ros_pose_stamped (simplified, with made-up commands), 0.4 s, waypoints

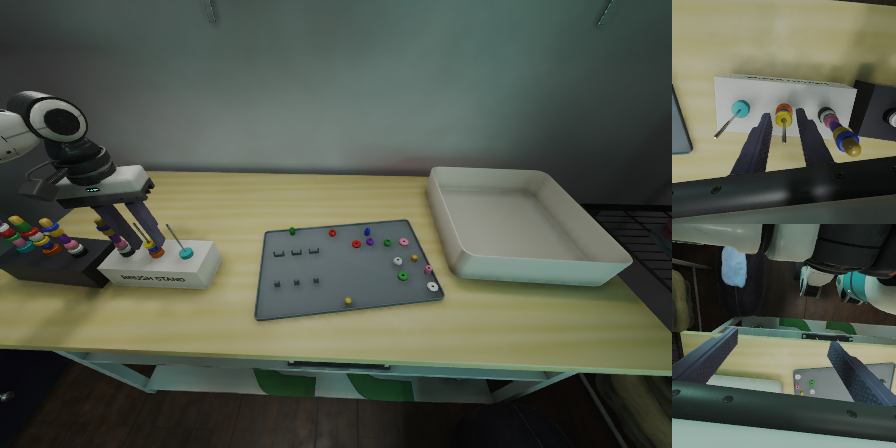R 201 -280 355, 0 0 -100, 0 100 0, 128. L 456 449 115, 0 0 -100, -29 96 0, 34. Base. Camera 152 9 505, 71 8 -70, 11 -99 0
right_pose: {position: {x: 0.2008, y: -0.2800, z: 0.3551}, orientation: {x: 0.001, y: 1.000, z: 0.002, w: 0.000}}
right_gripper: {position: 0.1280}
left_pose: {position: {x: 0.4565, y: 0.4493, z: 0.1154}, orientation: {x: 0.147, y: -0.989, z: -0.001, w: 0.001}}
left_gripper: {position: 0.0345}
base: {forward: 0.0000, left: 0.0000, turn_left: 0.000}

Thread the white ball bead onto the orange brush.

right_pose: {position: {x: 0.2007, y: -0.2803, z: 0.3552}, orientation: {x: 0.001, y: 1.000, z: 0.002, w: 0.000}}
left_pose: {position: {x: 0.4576, y: 0.4398, z: 0.1929}, orientation: {x: 0.147, y: -0.989, z: -0.001, w: -0.001}}
base: {forward: -0.0001, left: 0.0000, turn_left: 0.000}
